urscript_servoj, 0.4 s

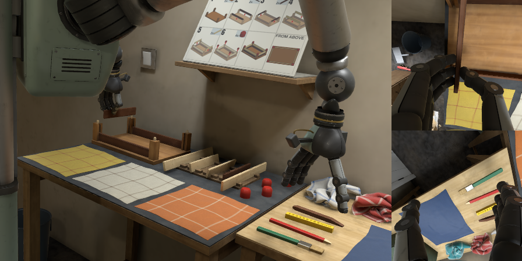R joints -53 133 28 104 -53 16 48, 508 -380 168, 0 0 -100, 0 100 0, 126, tips 0 -75 145, 23 74 147, 0 74 147, -23 74 147. L joints 104 99 -112 111 -79 -17 -145, 352 592 142, 10 19 -98, 41 -90 -14, 2, tips 0 12 144, 23 -9 146, 0 -8 146, -23 -8 146. Torso joints 791. Base. Camera -138 -969 480, 48 85 -24, 88 -47 9
servoj([-0.9242, 2.3149, 0.4852, 1.8117, -0.9188, 0.2817, 0.8436]) # right
rq_move(0) # right
set_thumb([0.000, -0.075, 0.145]) # right
set_index([0.023, 0.074, 0.147]) # right
set_middle([0.000, 0.074, 0.147]) # right
set_ring([-0.023, 0.074, 0.147]) # right
servoj([1.8107, 1.7319, -1.9611, 1.9361, -1.3823, -0.3017, -2.5344]) # left
rq_move(250) # left
set_thumb([0.000, 0.012, 0.144]) # left
set_index([0.023, -0.009, 0.146]) # left
set_middle([0.000, -0.008, 0.146]) # left
set_ring([-0.023, -0.008, 0.146]) # left
set_torso([0.791])
set_base([0.000, 0.000, 0.0000])

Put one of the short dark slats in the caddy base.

servoj([-0.9239, 2.3155, 0.4852, 1.8107, -0.9191, 0.2826, 0.8433]) # right
servoj([1.7174, 1.7731, -1.8952, 1.8805, -1.3261, -0.2907, -2.6380]) # left
rq_move(255) # left
set_thumb([0.000, -0.007, 0.135]) # left
set_index([0.023, 0.000, 0.142]) # left
set_middle([0.000, 0.003, 0.142]) # left
set_ring([-0.023, 0.003, 0.141]) # left
set_base([0.000, 0.000, 0.0001])
